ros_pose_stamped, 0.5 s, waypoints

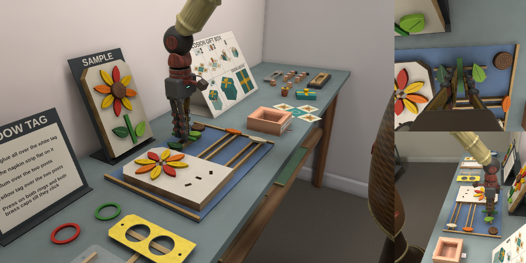R 690 216 52, 0 -1 -100, 13 -99 1, 12. Camera 68 814 465, 62 -66 -43, -74 -68 -3
pose: {position: {x: 0.6900, y: 0.2159, z: 0.0517}, orientation: {x: 0.998, y: 0.065, z: -0.002, w: 0.003}}
gripper: {position: 0.0123}

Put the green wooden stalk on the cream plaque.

pose: {position: {x: 0.6215, y: 0.2673, z: 0.1046}, orientation: {x: 0.998, y: 0.070, z: -0.001, w: 0.003}}
gripper: {position: 0.0068}
